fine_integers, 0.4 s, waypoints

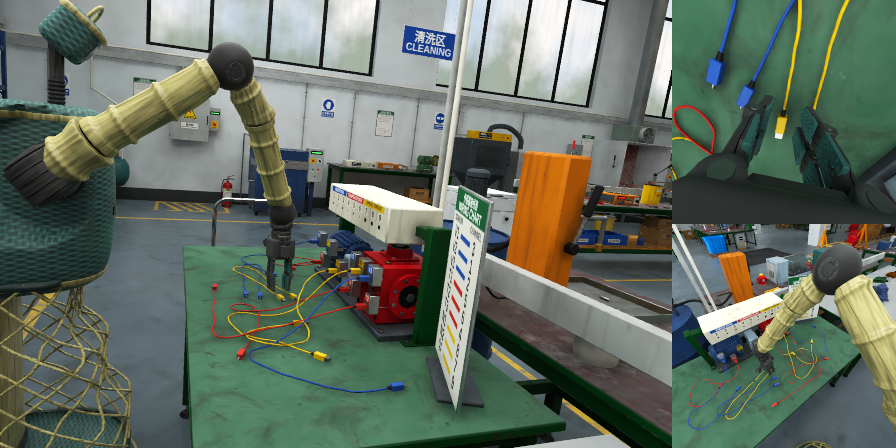R 692 -85 45, 1 -10 -100, 99 14 -1, 36. Base. Camera 390 -1522 533, 31 93 -18, 95 -29 10
69232,-8458,4538,20072,23213,-1076,3619,0,0,0

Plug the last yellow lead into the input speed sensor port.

69041,-8398,3738,19154,23949,-860,3618,23,2,10
